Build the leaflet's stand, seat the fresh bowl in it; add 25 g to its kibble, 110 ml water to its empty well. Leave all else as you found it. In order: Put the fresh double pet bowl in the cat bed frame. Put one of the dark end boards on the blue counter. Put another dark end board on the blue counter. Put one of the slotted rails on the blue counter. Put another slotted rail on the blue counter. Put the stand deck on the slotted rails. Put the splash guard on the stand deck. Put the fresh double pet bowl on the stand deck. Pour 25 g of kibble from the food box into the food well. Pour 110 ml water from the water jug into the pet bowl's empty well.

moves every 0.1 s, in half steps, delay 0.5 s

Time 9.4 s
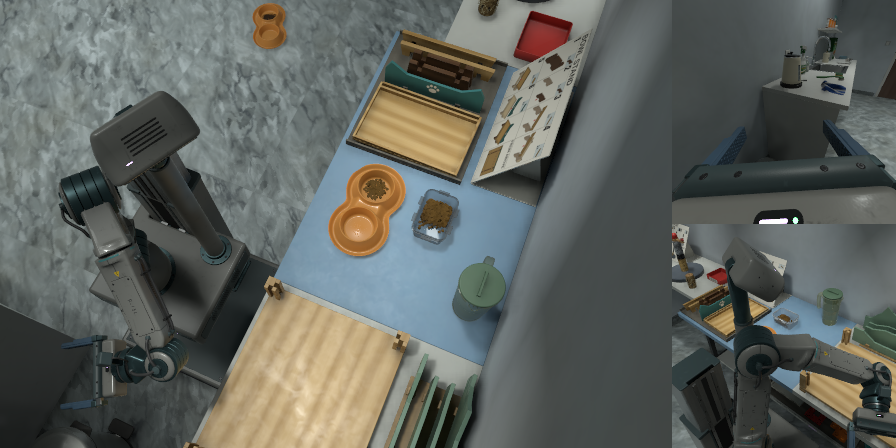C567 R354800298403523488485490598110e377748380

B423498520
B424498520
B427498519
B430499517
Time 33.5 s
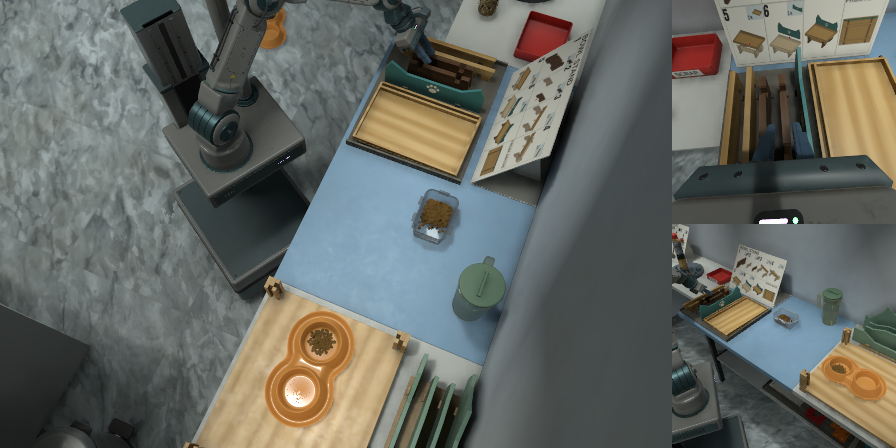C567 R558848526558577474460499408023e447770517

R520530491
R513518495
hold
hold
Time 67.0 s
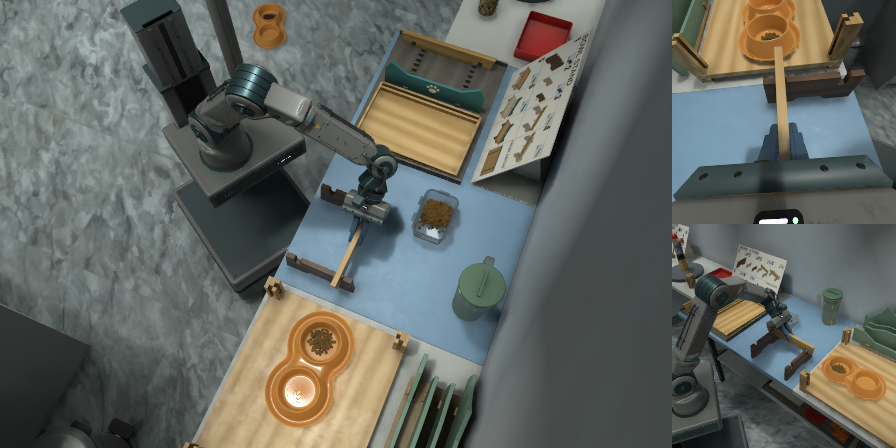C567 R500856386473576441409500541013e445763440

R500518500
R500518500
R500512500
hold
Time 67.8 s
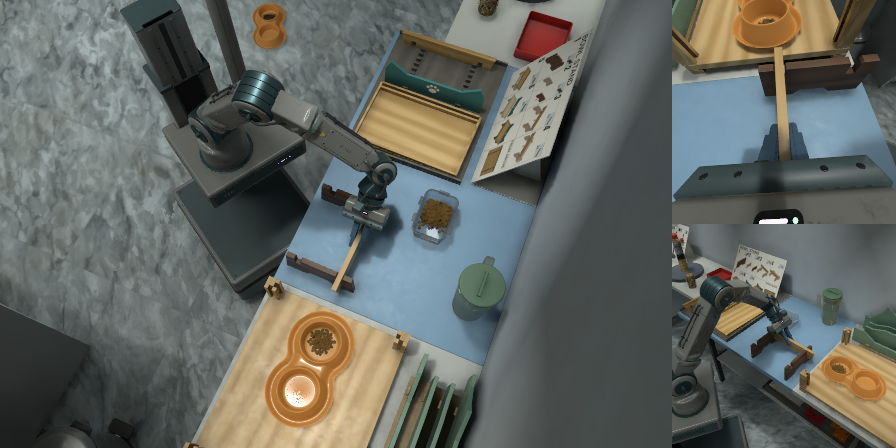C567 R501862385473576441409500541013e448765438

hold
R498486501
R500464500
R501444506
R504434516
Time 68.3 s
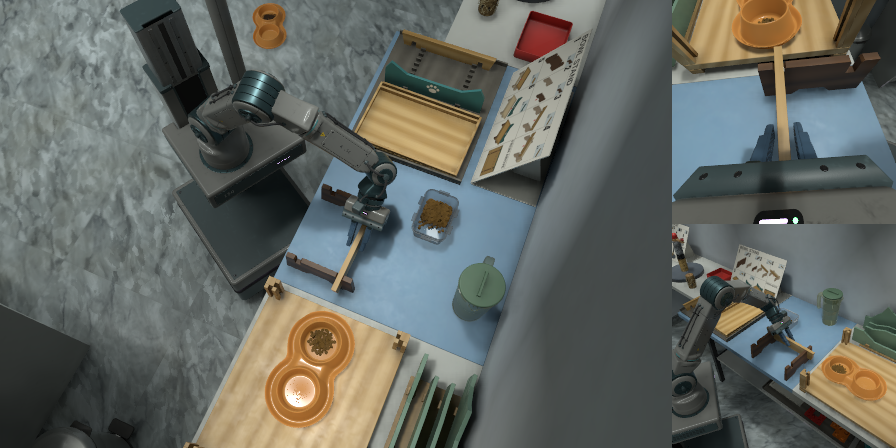C567 R501863385473576441409500541028e448766438

R515442538500494500500
R529460567500484500500
R538480591500476500500
R542490602501472502500
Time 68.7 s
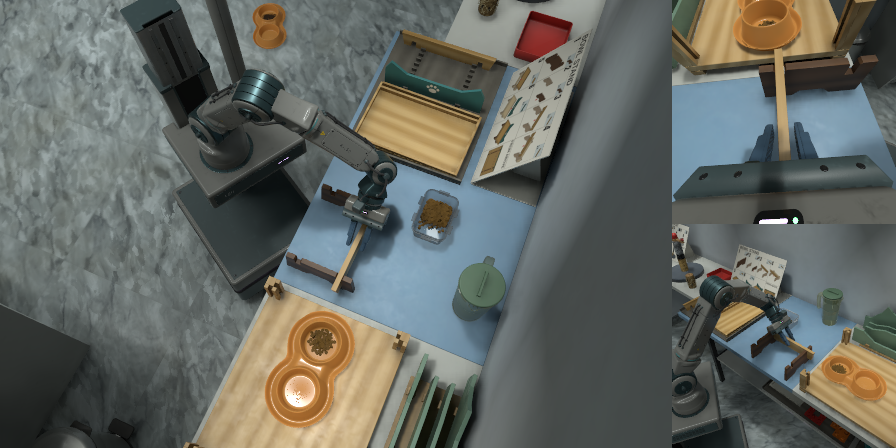C567 R501859386473576440409500541028e446764439

R544496606501470502500
R544498606500470500500e501494527
R544500606502470499500
R543502607502470499500
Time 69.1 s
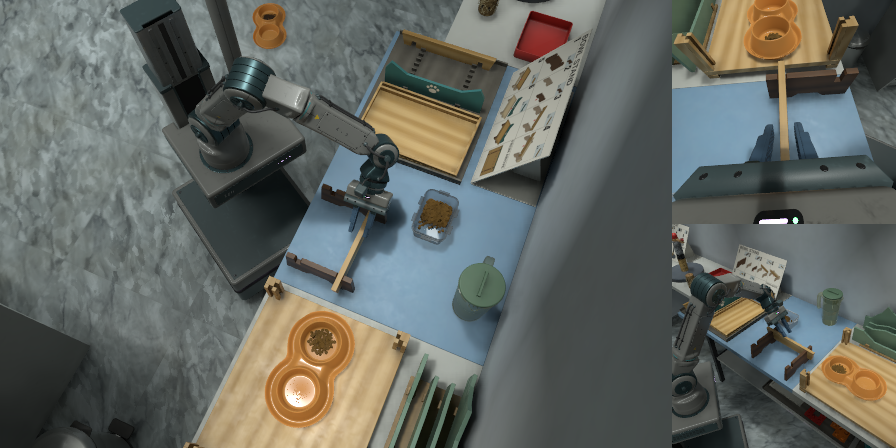C567 R504849395477576439406500535028e443760446

R544502609500470500500
R544502609500470500500
R545504608501470502500
R545504608501470502500
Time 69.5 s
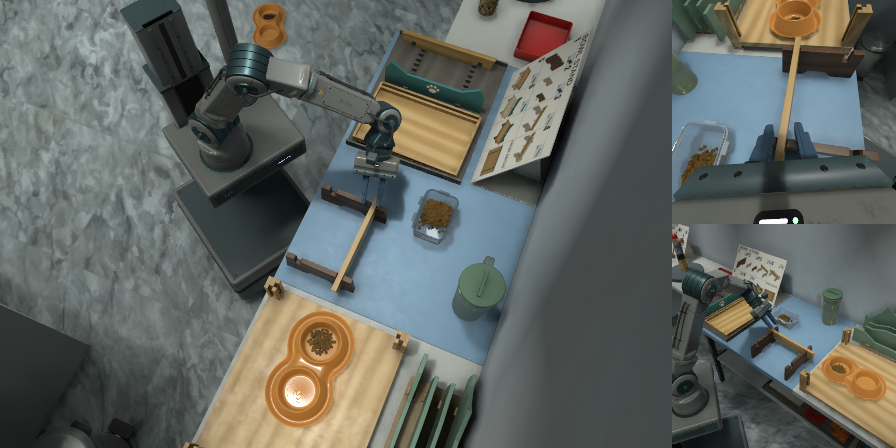C567 R513848416490576435401500515028e443758452

R546506609502470499500
R544504609502470499500
R544506609502468499500
R544504609500468500500
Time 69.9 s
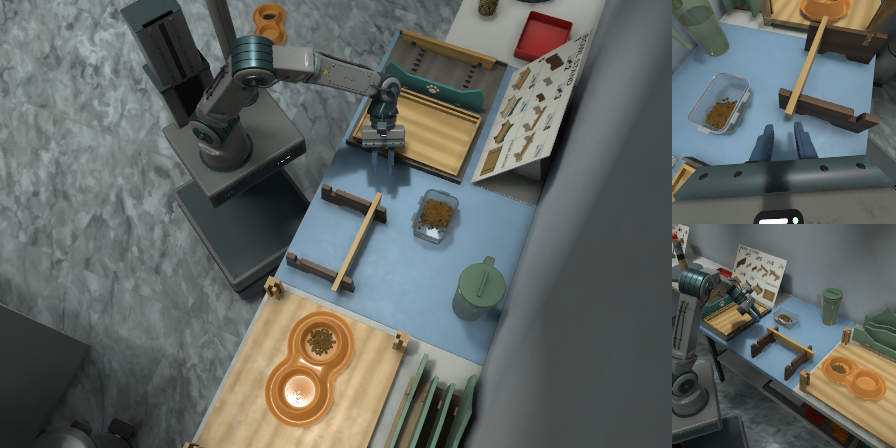C567 R523849440505576435400499491028e447759458

R544506609500470500500
R545504610500470500500
R544506609500470500500
R542506610500468500500
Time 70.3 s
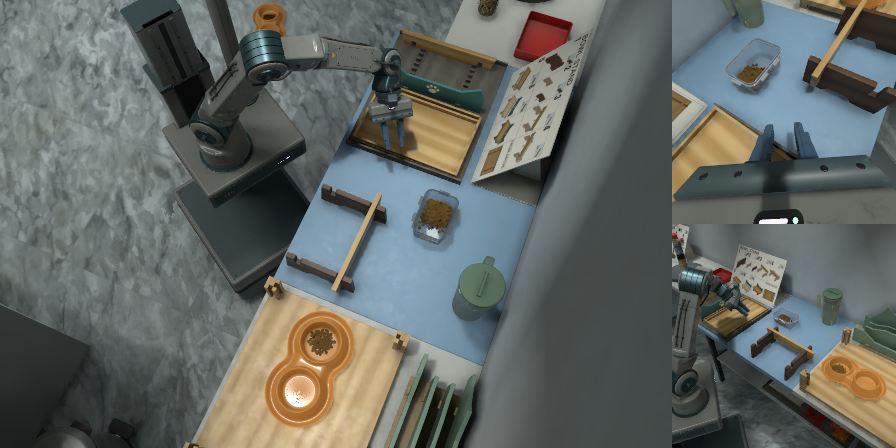C567 R530849460517576438404499474028e453761463

R543506611502468499500
R545506610502470499500
R545506610500470500500e539536536
R543506611500470500500e538538538
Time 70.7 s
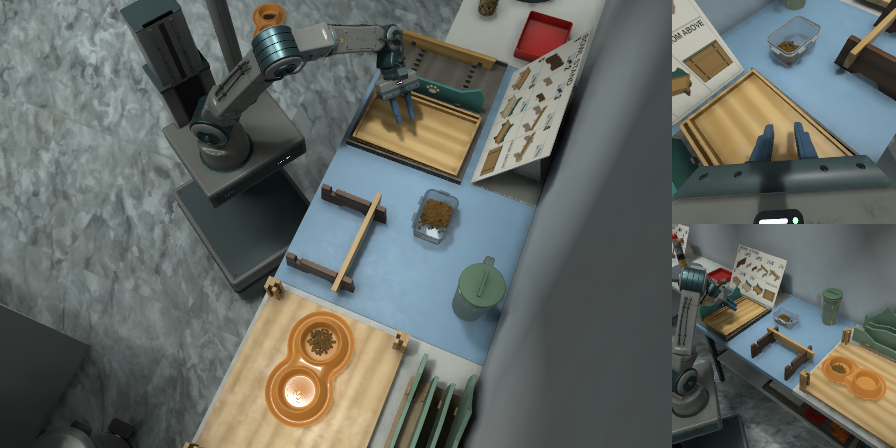C567 R539850482529576442411499454028e460766470

R541506612500468500500e535538542
R540504611502468499500e531538547
R542504610502468499500e529542548
R543504611502470499500
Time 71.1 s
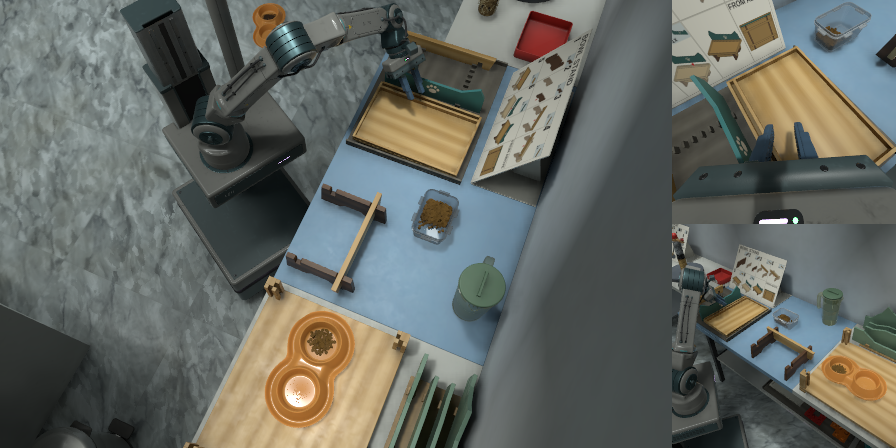C567 R548852504540577450423499436028e467772478

R543504611500470500500
R539504609500470500500
R535502593501476497500
R525500573501484497500
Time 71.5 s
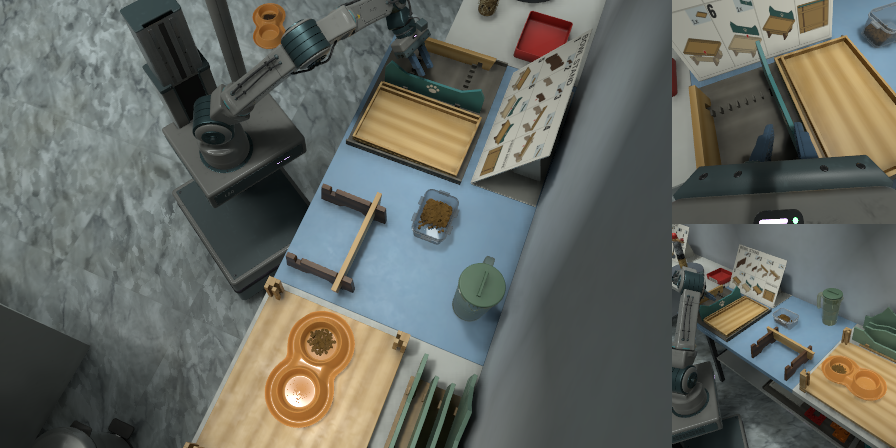C567 R556853526550577460438499421028e474780487

R516500544
R506500519
R502500503
hold
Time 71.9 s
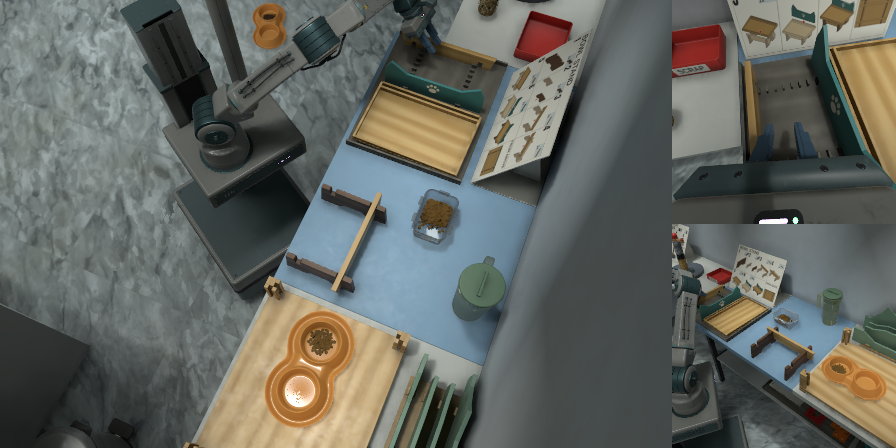C567 R564854548556577471455499411028e478790498

hold
R511512496502498499500
R522526490
R529536486
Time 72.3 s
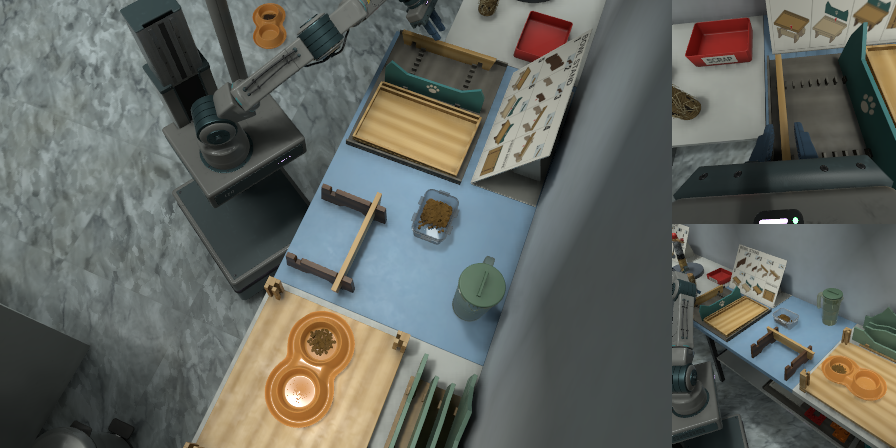C567 R567854556558577473459499409028e479794503

R527538487503498501500
R525536488
R525536488
R523534492
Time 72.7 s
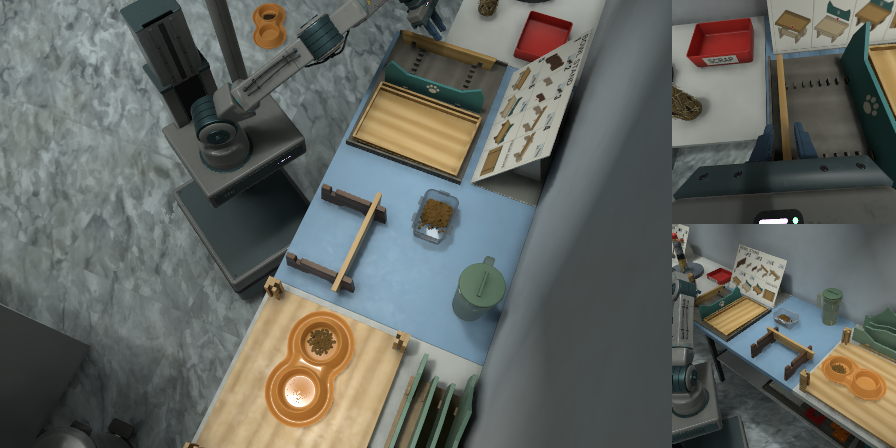C567 R569856555559577474460500408028e480795502

R519530494
R513518495
hold
hold
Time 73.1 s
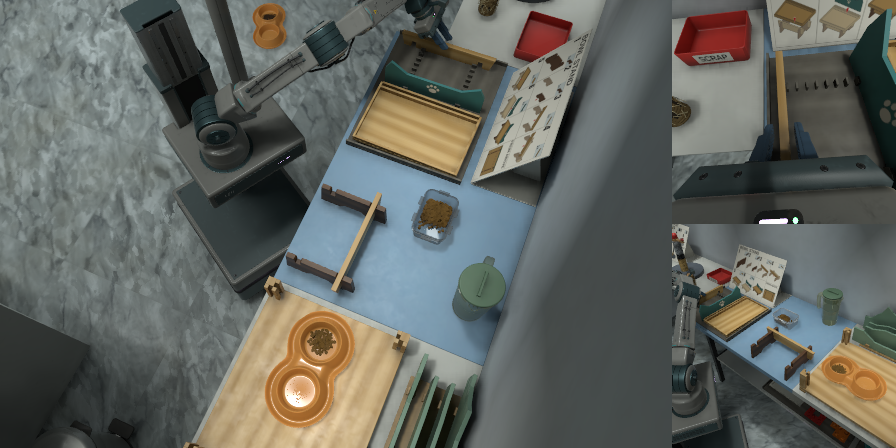C567 R574864552559577476461501408028e483800502

R499498498499500498472
hold
hold
hold
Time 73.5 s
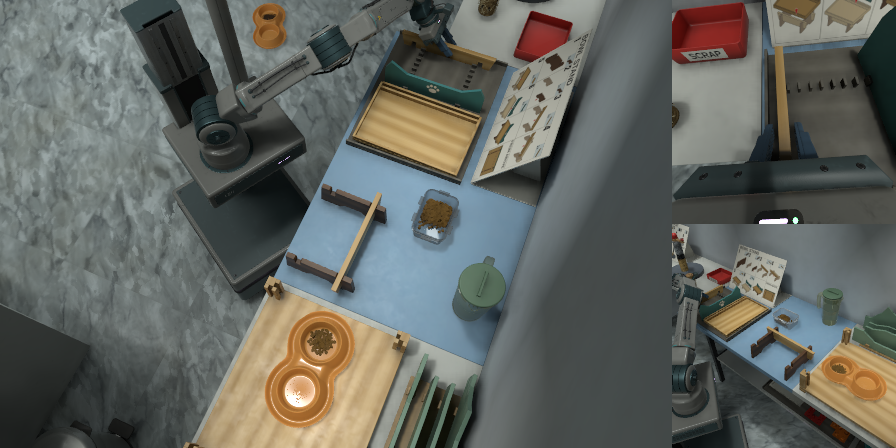C567 R577868552559577476461501408028e485803502

hold
hold
R500476500e500496496
R500452500500500500500e497488495
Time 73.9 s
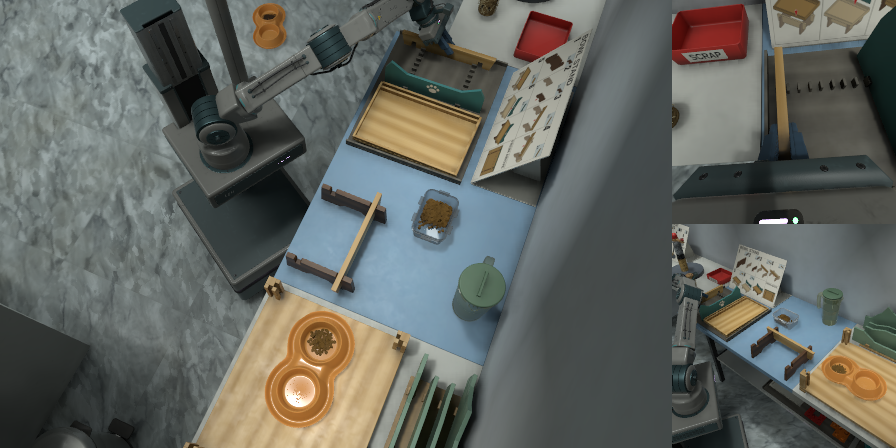C567 R577868551559577475461501408013e484803502

R499428498
R494420494
R485420478500502500500
R473426460500506500500
R459438436500516500500
R446448418500524500500
R440460403500528500500e465432439
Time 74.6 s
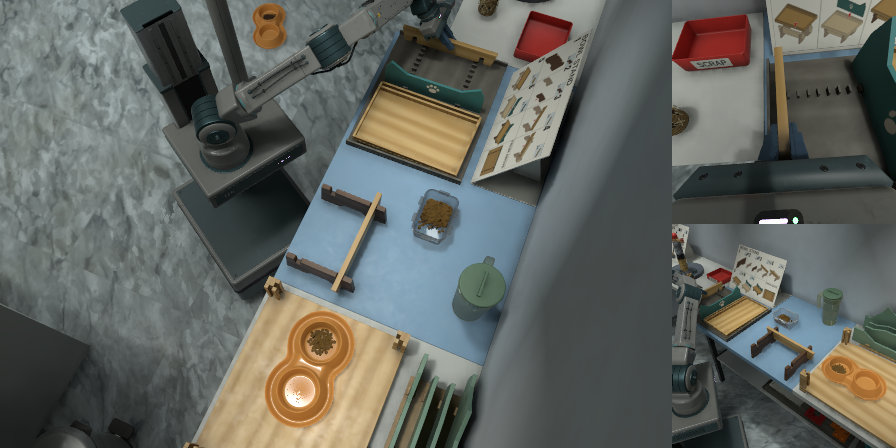C567 R577858551559577475461501408013e483799501

R435470399499530503500
R434478397499530503500
R434484400501532502500
R433488398500532500500
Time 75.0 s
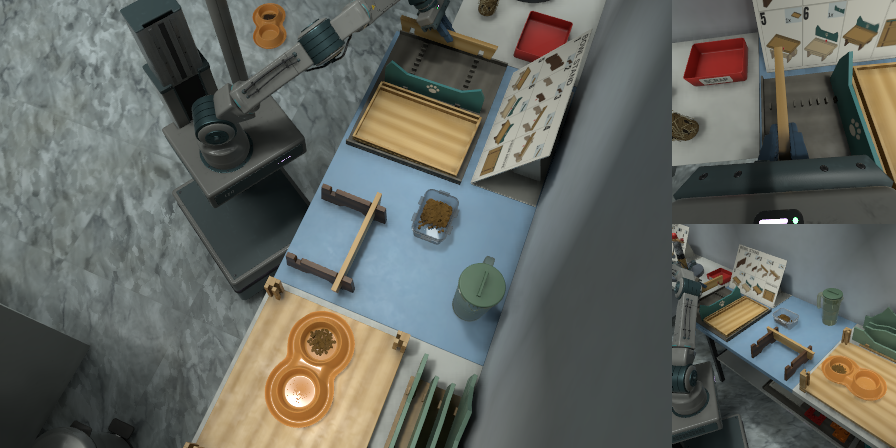C567 R571844542558577472455501411013e477786493

R433490398500532500500
R431492399499532503500
R430494397499532503500e448460458
R432496396499532503500
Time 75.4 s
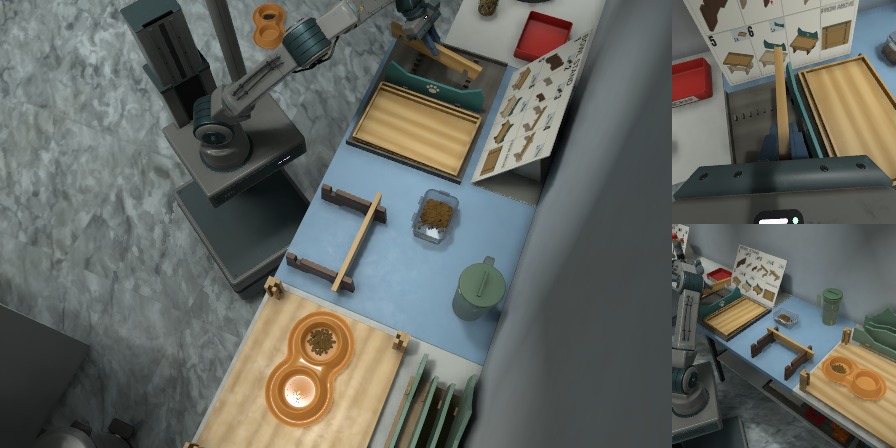C567 R557838520550577460436501423013e469773481

R432496396500532500500
R431496399500532500500
R431498399500530500500
R432500401501530502500
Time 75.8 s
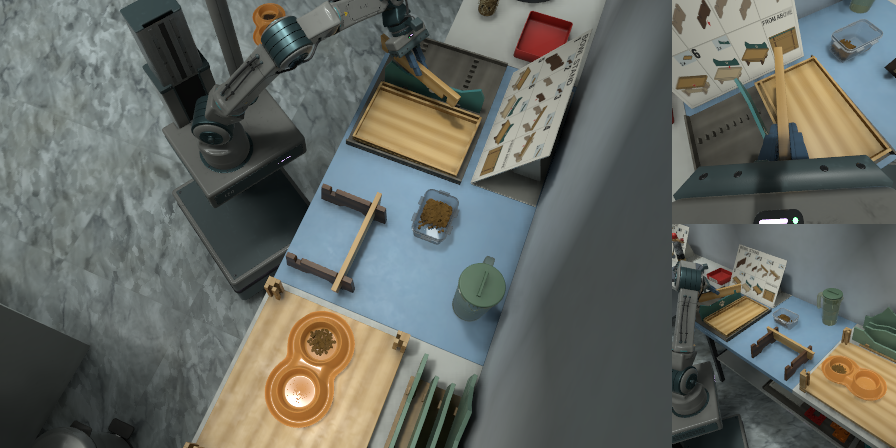C567 R545837502541577451423501436013e458764473

R432500401501532502500
R430500402499532503500
R432500401498532501500
R430500402500530500500
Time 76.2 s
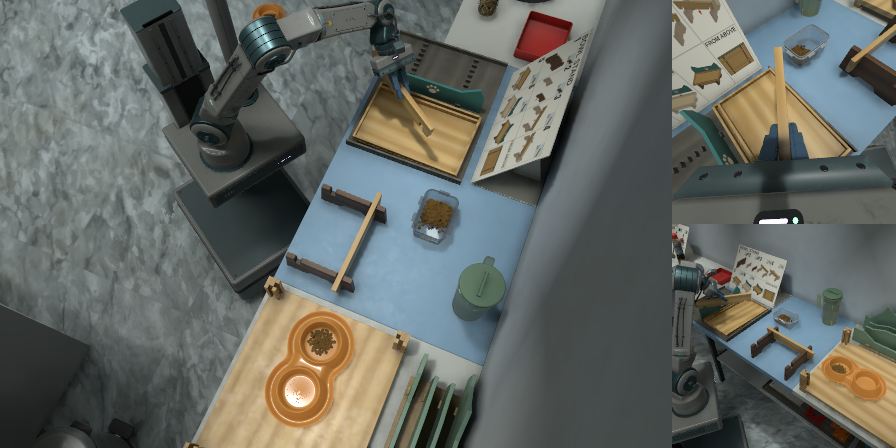C567 R532836482530577443411501454013e446757468

R430500402500530500500
R430502402500530500500
R431504403500532500500
R431504403501532502500
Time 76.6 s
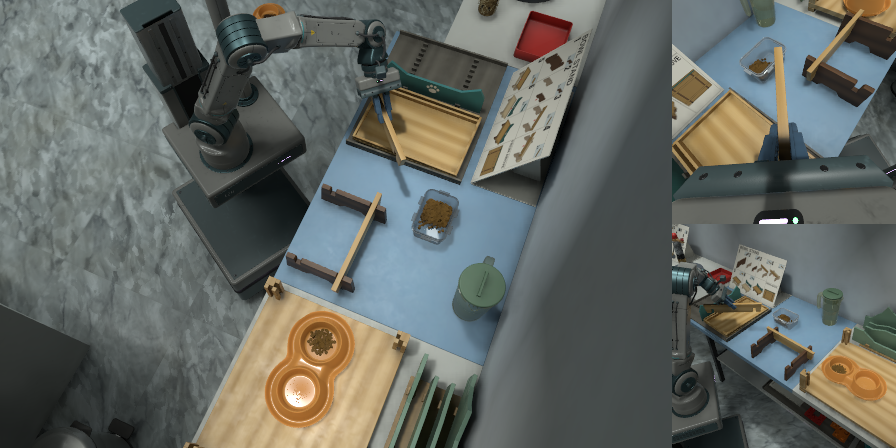C567 R518837462517577439403500474013e435752466

R431504403499530503500
R433504402498530501500
R431506403500530500500
R431510403500530500500
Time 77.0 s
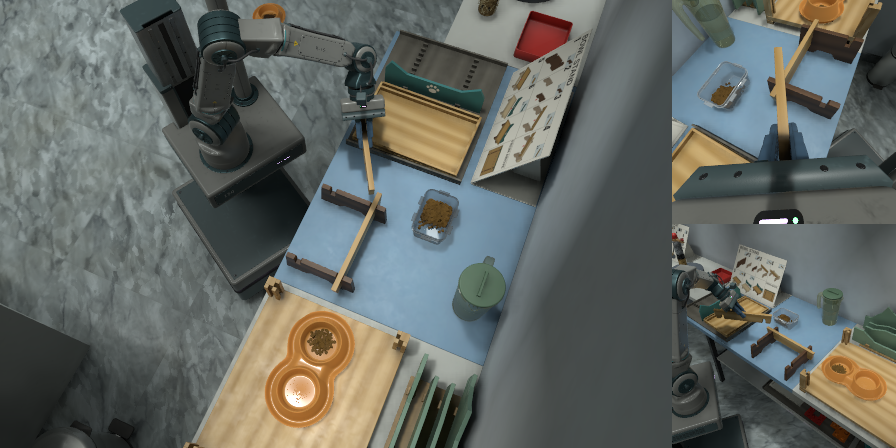C567 R505837443504577437400500495013e426749466

R432512405500530500500
R435518410498528501500
R439524417498526501500
R455532438498516501500
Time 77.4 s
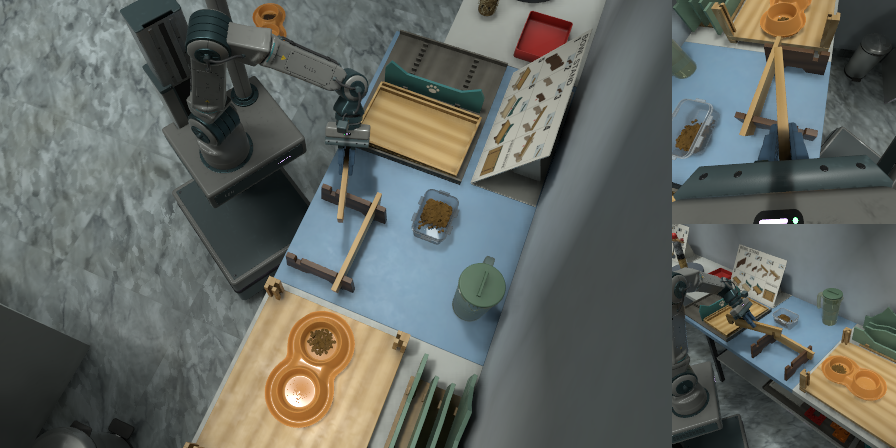C567 R491838423490577437401500516013e421748464

R474534462
R489522485500500500500
hold
hold
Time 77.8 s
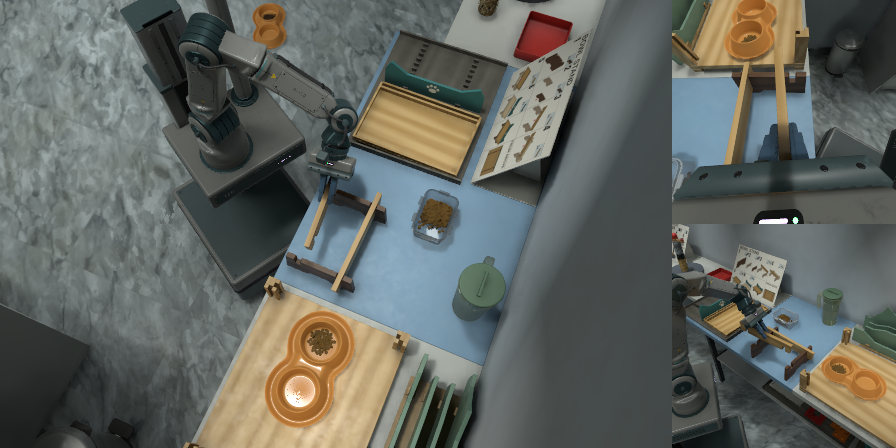C567 R478841404477577441406499535013e421749460

R501500502
hold
R501508502
R501522502497502499500
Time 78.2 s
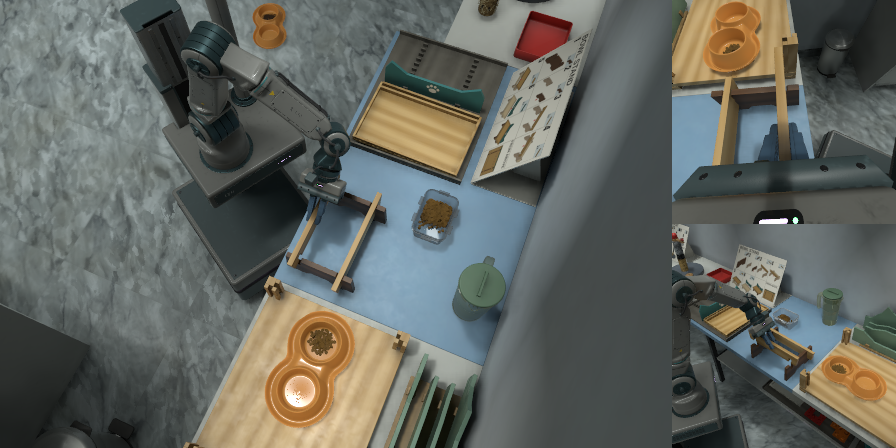C567 R473847397474577442408499540013e422750457

R501534502
R501540502
R501534502
R500526500
R500520500
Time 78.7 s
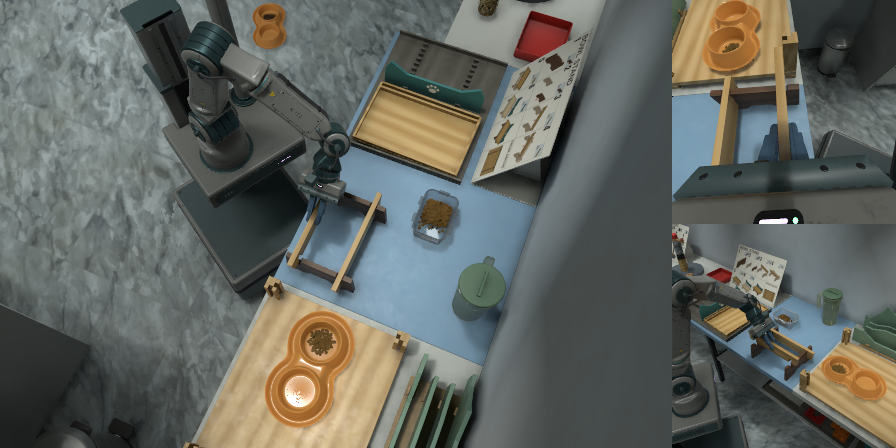C567 R473848398474577442408500540013e423750456

R498520501
R500520500
R500520500
R500518500
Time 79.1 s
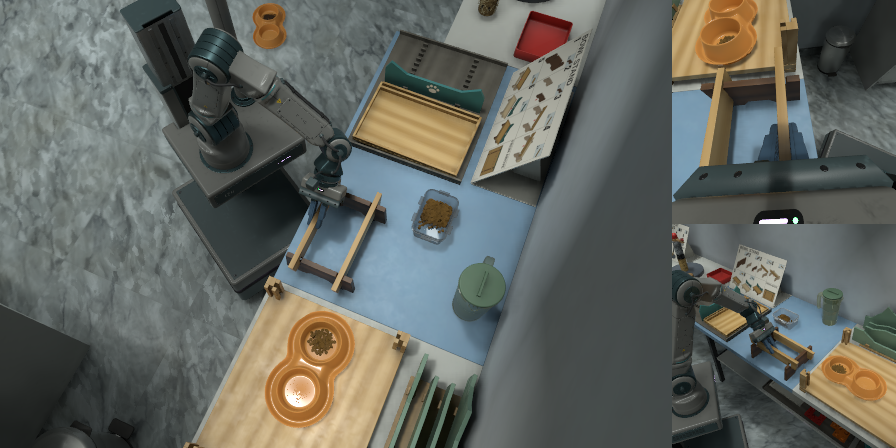C567 R473856398474576441409500541013e427752453

R500518500
R500514500
hold
hold
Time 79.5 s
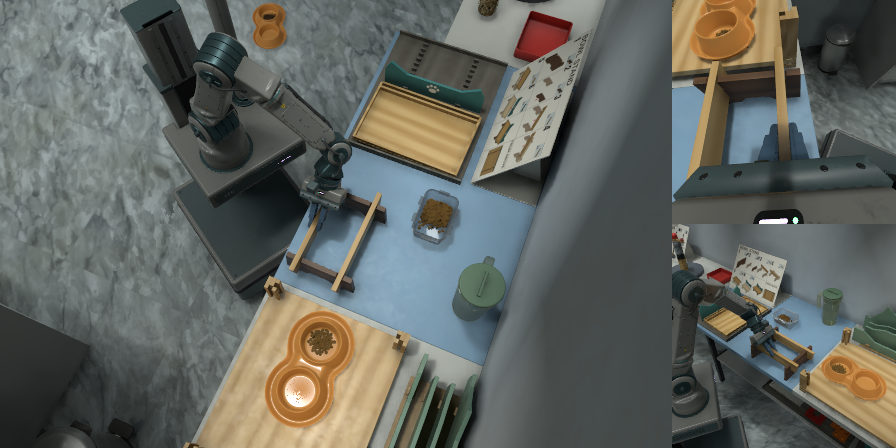C567 R473859398474576441409500541013e429753451

R500504500500500500515
hold
hold
hold
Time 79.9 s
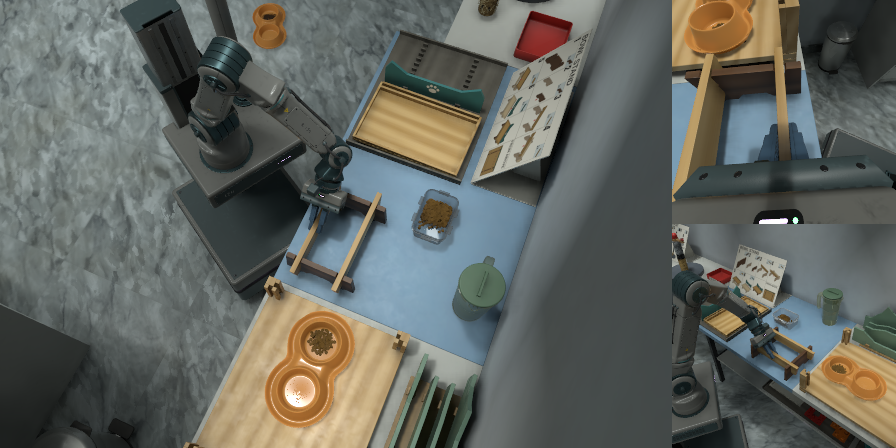C567 R473862398474576441409500541013e431753450

R500494500
R500474500
R501452502500500500504
R506438510
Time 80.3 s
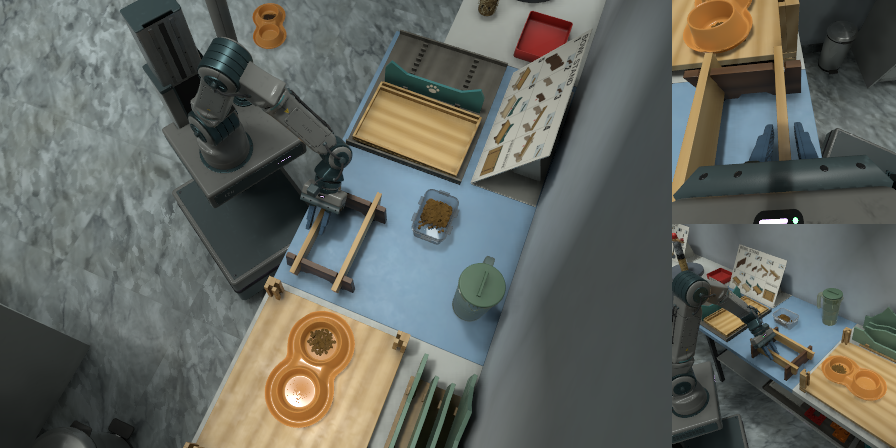C567 R473863398474576441409500541028e431754450

R515436522500498500500
R534452547500484500500
R552472571500470500500
R564488588503462501500
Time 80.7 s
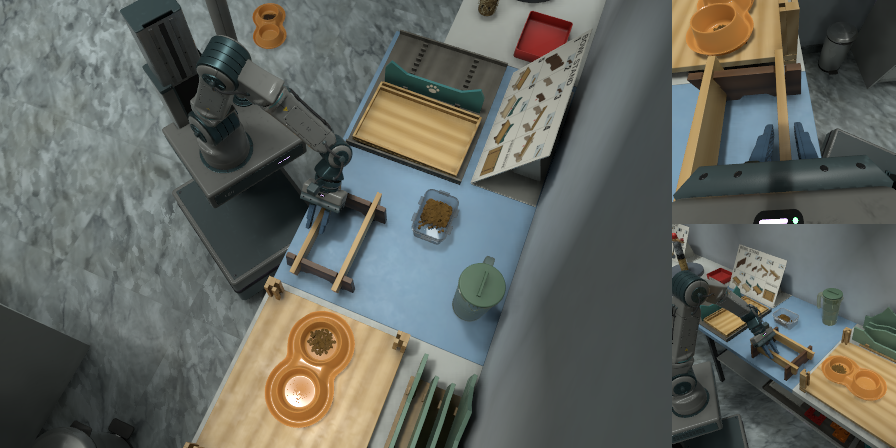C567 R473857398474576441409500541032e428752452

R568496590503462501500
R566500591503460501500
R566504591502460499500
R567504593502460499500
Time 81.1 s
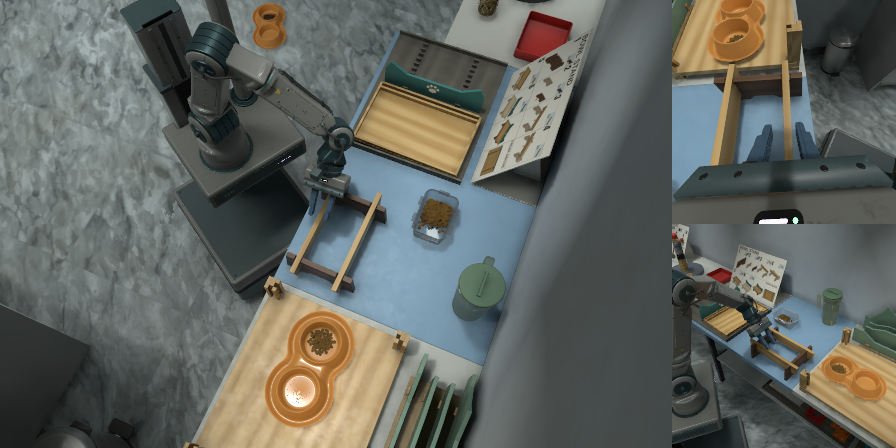C567 R479849406480576439405500531032e424750459

R567506593502460499500
R567506593503460501500
R567506593503460501500e526508497
R567508593503460501500
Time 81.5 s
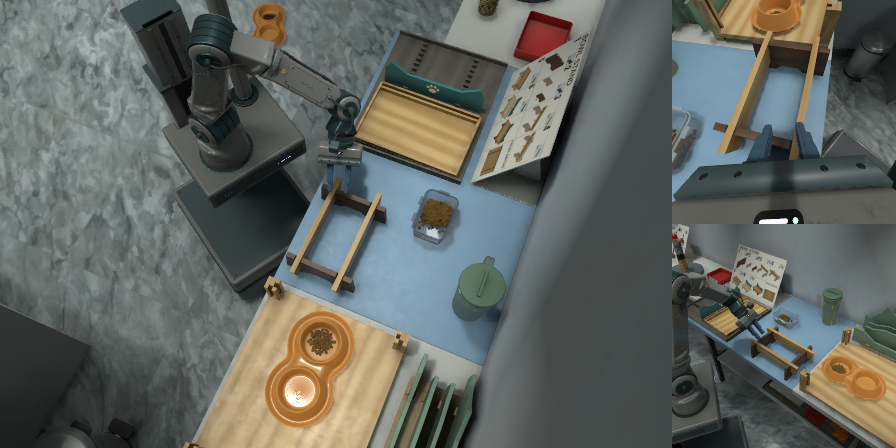C567 R494848427499577437400500501032e424749463

R567508593503460501500
R566508596503460501500
R566508596502460499500
R565510594503460501500
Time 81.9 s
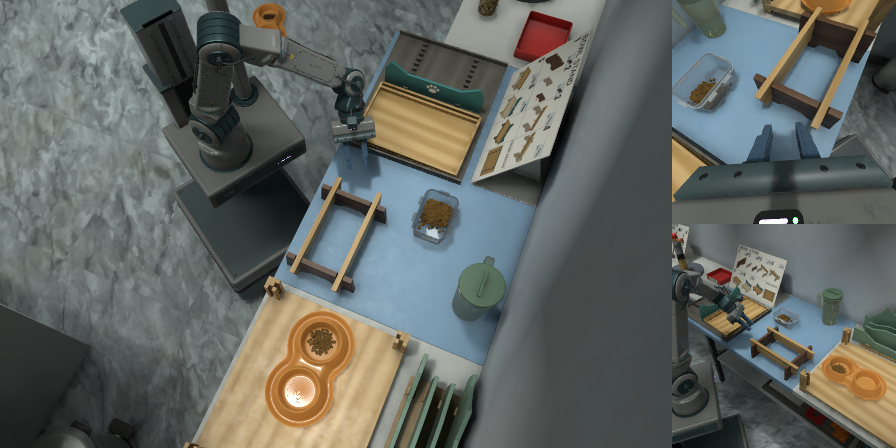C567 R506849444514578439403500477032e429750464

R564508597503460501500
R564508597503460501500
R564508597503460501500
R564508597503458501500
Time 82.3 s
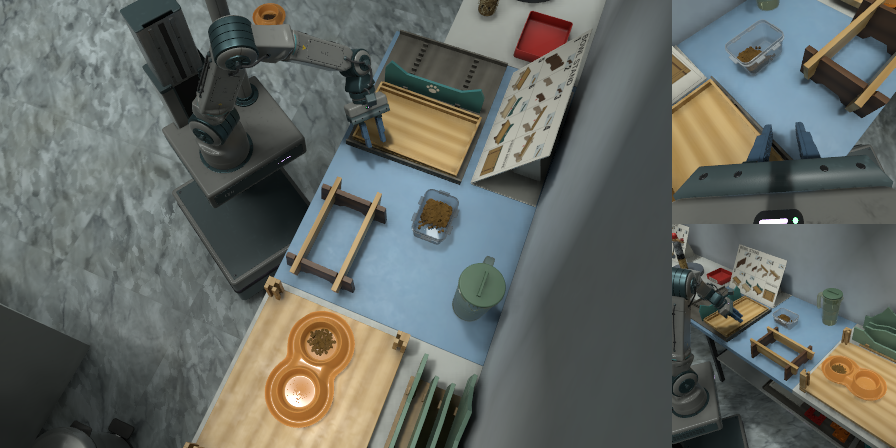C567 R519851463529579446412499452032e437753464

R564508597502460499500
R562506596502460499500
R557506592501462502500
R546504573501472502500
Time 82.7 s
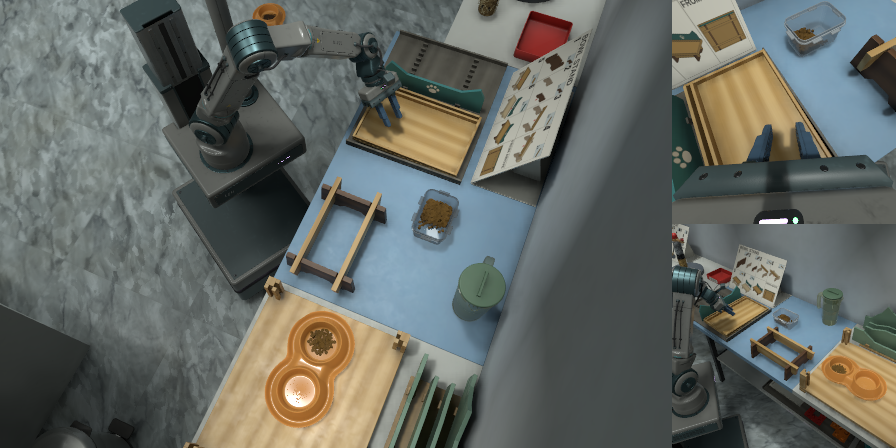C567 R532853482542580457429499430032e447758465

R534502552500484500500
R519500529
hold
hold
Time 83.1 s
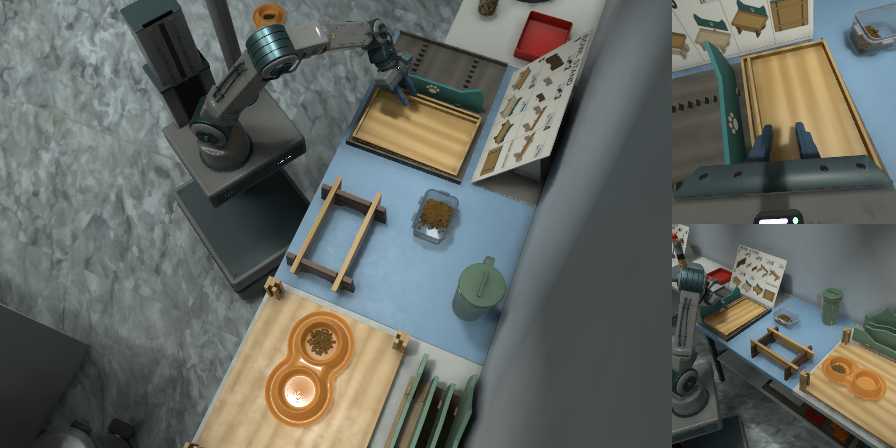C567 R544854501551581471451500413032e457764467

hold
hold
hold
R499500498
